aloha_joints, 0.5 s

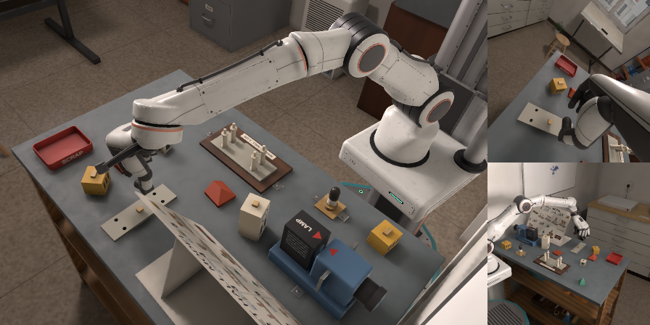R joints 10 47 57 -60 86 60, 765 -241 109, -3 5 -100, 6 -100 -5, 12, tips 25 42 155, 25 90 157, 9 61 106, -14 57 94, -31 55 84. Torso joints 429. Camera 964 373 849, -44 -52 -73, -80 60 6
[0.177, 0.812, 0.989, -1.053, 1.506, 1.052, 0.09, 0.025, 0.042, 0.155, 0.025, 0.090, 0.157, 0.009, 0.061, 0.106, -0.014, 0.057, 0.094, -0.031, 0.055, 0.084, 0.429]

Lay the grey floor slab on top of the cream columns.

[0.184, 0.832, 1.130, -0.977, 1.244, 1.167, 0.09, 0.025, 0.043, 0.154, 0.025, 0.090, 0.157, 0.008, 0.062, 0.106, -0.014, 0.057, 0.094, -0.030, 0.055, 0.084, 0.429]
